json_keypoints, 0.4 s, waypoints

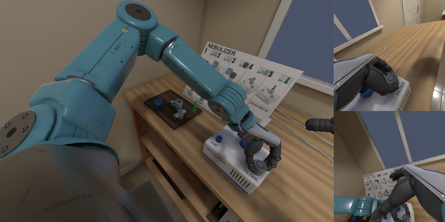R 398 47 363, 9 90 -42, 100 -8 4, 96, tips 15 -12 123, 21 106 124, 4 106 125. L 443 70 109, -18 -34 -92, -87 49 -1, 27, tips 17 -25 124, 24 -66 125, 7 -67 125. Base. Head 53 42. Camera 116 67 494, 44 59 -67, 80 -60 0
{"right": {"points": [387.6, -61.8, 413.3, 340.1, 51.0, 360.7, 455.6, 42.1, 365.0], "thumb": [15.0, -12.0, 123.1], "index": [21.2, 105.6, 124.3], "middle": [4.0, 106.3, 125.3]}, "left": {"points": [464.6, 111.3, 219.3, 422.2, 81.8, 108.4, 463.2, 58.5, 109.0], "thumb": [16.6, -24.6, 124.3], "index": [24.3, -66.2, 125.4], "middle": [6.6, -67.3, 124.9]}, "base": [0.0, 0.0, 0.000], "head": [0.930, 0.735]}

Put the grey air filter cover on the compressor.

{"right": {"points": [388.7, -62.1, 412.9, 341.2, 50.8, 360.4, 456.7, 41.8, 364.5]}, "left": {"points": [465.2, 111.5, 208.8, 428.6, 79.1, 98.0, 456.9, 63.0, 98.2], "thumb": [19.0, -59.1, 111.3], "index": [21.2, -47.1, 118.5], "middle": [5.4, -51.6, 119.1]}, "base": [0.0, -0.1, -0.001]}
